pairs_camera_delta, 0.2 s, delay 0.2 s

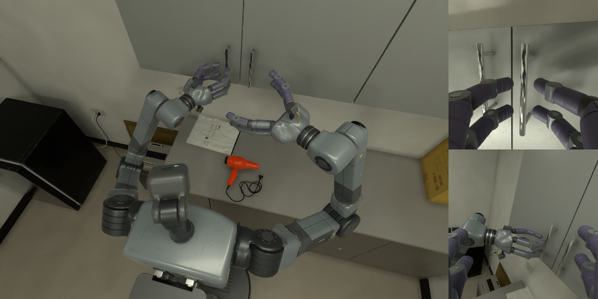R 87 -144 734, -66 -59 46, 70 -70 11, 151, tips 22 -87 176, 22 87 176, -22 87 176, -22 -87 176. L -10 -292 965, 63 -67 40, -77 -53 35, 27, tips 22 23 176, 22 -23 176, -22 -23 176, -22 23 176. Camera 2297, -2 -53 -85

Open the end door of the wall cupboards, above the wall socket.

R: position x=+0 y=+0 z=-1 rotation rx=+0.0 ry=+0.0 rz=+0.0 | L: position x=+18 y=-19 z=+11 rotation rx=+0.1 ry=+0.0 rz=+0.1 grip=+1 thumb thumb_x=+0 thumb_y=+0 thumb_z=+0 index index_x=+0 index_y=+0 index_z=+0 middle middle_x=+0 middle_y=+0 middle_z=+0 ring ring_x=+0 ring_y=+0 ring_z=+0
